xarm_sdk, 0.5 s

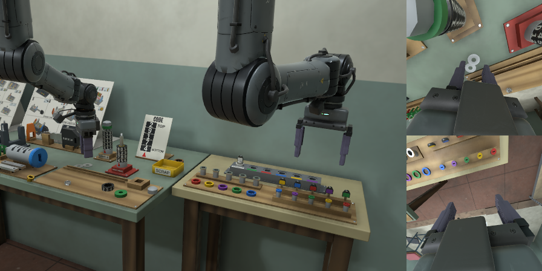R 394 -345 994, 0 0 -100, 0 -100 0, 94. L 395 422 853, 0 0 -100, -54 -84 0, 41. Base. Camera -416 -399 1244, 87 40 -27, 43 -90 5
right.set_servo_cartesian([394.2, -344.9, 993.6, 180.0, 0.0, 0.0])
right.set_gripper_position(850)
left.set_servo_cartesian([395.4, 422.1, 852.9, -179.7, 0.1, -33.0])
left.set_gripper_position(370)
base.move(0.0, 0.0, 0.0)

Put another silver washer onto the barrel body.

right.set_servo_cartesian([394.1, -344.9, 993.7, 180.0, 0.0, 0.0])
left.set_servo_cartesian([395.9, 423.0, 843.3, -179.5, 0.0, -32.8])
base.move(0.0, 0.1, 0.0)
